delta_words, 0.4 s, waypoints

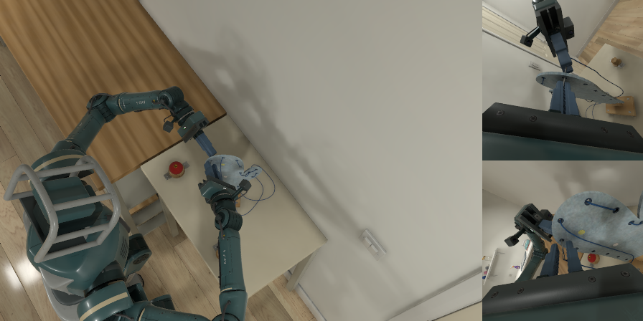R -47 1439 648, -26 30 92, 71 71 -3, 15. L -47 1439 699, 60 30 -74, -42 91 2, 1. Base. Camera 1754, 3 91 42, 100 -3 0

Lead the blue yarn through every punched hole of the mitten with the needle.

R left 1 down 1 near 7 tipaway 0 L away 12 tipaway 0 close 1 B500500500
